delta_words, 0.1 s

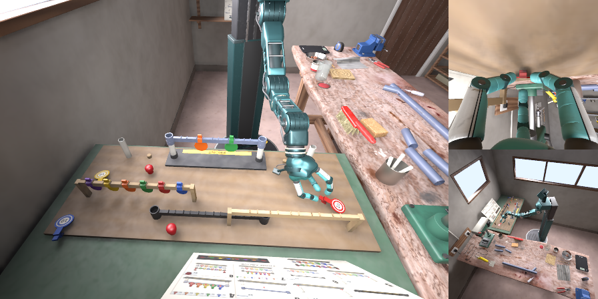R 314 561 368, 63 70 -34, 72 -36 60, 30, tips 0 -23 152, 20 12 153, -20 11 152. Base. Camera 612, 0 71 71, 100 -1 0

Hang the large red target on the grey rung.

R right 9 down 11 near 5 tipaway 0 close 1t500500500i500500500m500500500 B500500500
